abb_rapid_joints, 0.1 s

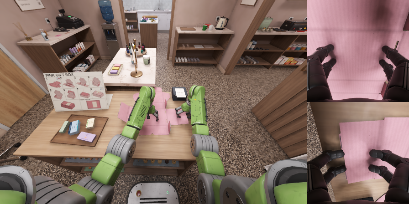R joints 9 12 51 45 135 140 29, 576 -241 2, 0 15 -99, -1 99 15, 47, tips 19 -33 131, 18 30 131, -18 31 131, -18 -33 131. L joints -20 10 59 38 128 137 58, 551 24 17, 0 0 -100, 0 100 0, 105, tips 18 60 147, 18 -60 147, -18 -60 147, -18 61 147. Torso joints 615. Base. Camera 109 -2 662, 69 -1 -73, -2 -100 0
T_ROB_R: MoveAbsJ [9.1,11.8,50.8,45.3,135.0,139.9,29.1], vmax, fine, tool0;
T_ROB_R: g_MoveTo 47.4;
T_ROB_R: Set_thumb [19.0,-33.0,130.6];
T_ROB_R: Set_index [18.4,30.3,130.5];
T_ROB_R: Set_middle [-18.4,30.7,130.6];
T_ROB_R: Set_ring [-18.4,-33.4,130.6];
T_ROB_L: MoveAbsJ [-20.1,10.4,58.9,38.3,128.2,137.1,58.3], vmax, fine, tool0;
T_ROB_L: g_MoveTo 104.6;
T_ROB_L: Set_thumb [18.3,60.3,146.6];
T_ROB_L: Set_index [18.4,-60.3,146.8];
T_ROB_L: Set_middle [-18.4,-60.4,146.7];
T_ROB_L: Set_ring [-18.4,61.1,146.6];
Set_torso [614.8];
Set_base [0.0,0.0,0.0];

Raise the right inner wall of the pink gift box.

T_ROB_R: MoveAbsJ [13.0,14.2,48.6,44.0,142.7,142.1,26.7], vmax, fine, tool0;
T_ROB_R: g_MoveTo 44.0;
T_ROB_R: Set_thumb [18.8,-29.6,131.5];
T_ROB_R: Set_index [18.4,30.2,130.4];
T_ROB_R: Set_middle [-18.4,31.0,130.7];
T_ROB_R: Set_ring [-18.4,-29.8,130.4];
T_ROB_L: MoveAbsJ [-20.9,10.8,57.3,37.9,127.6,135.9,59.8], vmax, fine, tool0;
T_ROB_L: g_MoveTo 110.4;
T_ROB_L: Set_thumb [18.3,60.9,146.0];
T_ROB_L: Set_index [18.4,-66.2,146.6];
T_ROB_L: Set_middle [-18.4,-60.7,146.8];
T_ROB_L: Set_ring [-18.4,60.5,146.1];
Set_torso [613.8];
Set_base [0.0,0.1,0.0];
